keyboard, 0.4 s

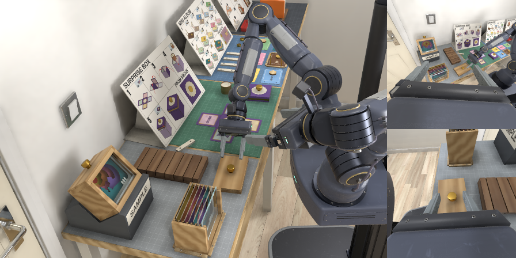R 47 993 1124, -20 61 -77, -97 -1 25, 55. L 120 605 774, -57 46 68, 75 -4 66, 110. Base. Camera 1072, -5 61 79, 100 9 0

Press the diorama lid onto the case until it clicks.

R> a2 f20 s11 l1
